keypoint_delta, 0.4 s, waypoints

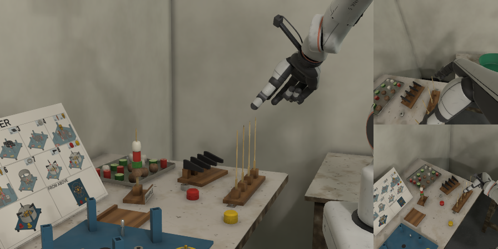R 217 239 1418, -59 77 25, 42 3 91, 136, tips 21 -15 175, 33 143 179, 9 149 178, -14 57 94, -30 55 85. Base. Camera 522, 0 21 98, 100 0 0

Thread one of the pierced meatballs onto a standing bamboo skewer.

R500500500500499500500500500t500501501i500505498m500500500r500500500l500500499 B517393499
